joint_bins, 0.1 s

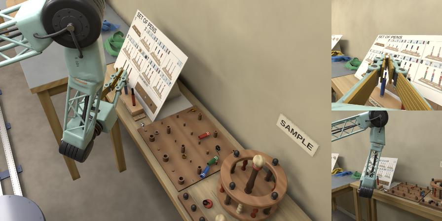R joints 26 66 131 111 104 -16, 751 -13 142, 76 64 12, 64 -77 0, 8. Torso joints 144. Camera 453 -894 869, 35 61 -71, 87 -49 0

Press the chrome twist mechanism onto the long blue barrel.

128 128 128 128 128 128 0 128
